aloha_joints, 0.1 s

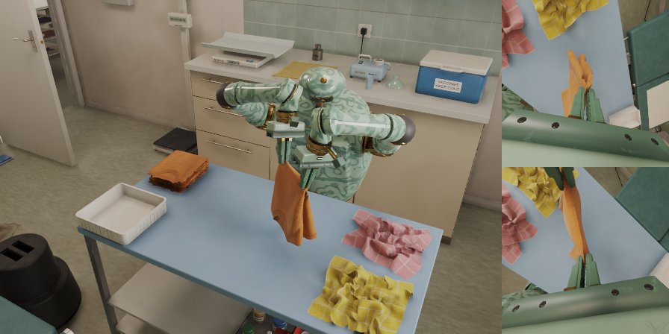R joints 143 8 -85 80 -112 116 -16, 527 24 295, 31 9 -95, 76 -62 19, 5. L joints 145 22 -106 62 -90 115 54, 614 132 287, 9 -21 -97, 76 -61 20, 6. Torso joints 166. Base. Camera 1617 509 1001, -75 -41 -52, -48 88 -2
[2.534, 0.383, -1.849, 1.089, -1.578, 2.001, 0.935, 0.06, 2.496, 0.146, -1.490, 1.402, -1.948, 2.033, -0.285, 0.04, 0.166, 0.000, 0.000, 0.000]

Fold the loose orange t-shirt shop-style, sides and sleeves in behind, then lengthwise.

[2.536, 0.374, -1.875, 1.064, -1.574, 2.056, 0.770, 0.06, 2.504, 0.094, -1.477, 1.398, -1.953, 2.064, -0.132, 0.00, 0.166, 0.000, 0.000, 0.000]
